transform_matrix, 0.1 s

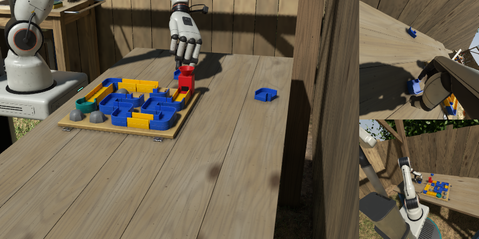R 551 207 34, -19 -14 -97, 61 -79 0, 39, tips 21 24 176, 21 108 178, 9 62 105, -14 57 94, -30 55 84. Base. Camera 971 -1283 545, -26 87 -42, 96 28 -1
matrix: 0.771 0.609 -0.187 0.551 0.592 -0.793 -0.144 0.207 -0.236 0.000 -0.972 0.034; gripper: 0.039; thumb: 0.021 0.024 0.176; index: 0.021 0.108 0.178; middle: 0.009 0.062 0.105; ring: -0.014 0.057 0.094; little: -0.030 0.055 0.084
base: 0.000 0.000 0.000

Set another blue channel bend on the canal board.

matrix: 0.771 0.609 -0.186 0.551 0.592 -0.793 -0.143 0.208 -0.235 0.000 -0.972 0.033; gripper: 0.035; thumb: 0.021 0.028 0.176; index: 0.021 0.105 0.178; little: -0.030 0.056 0.084
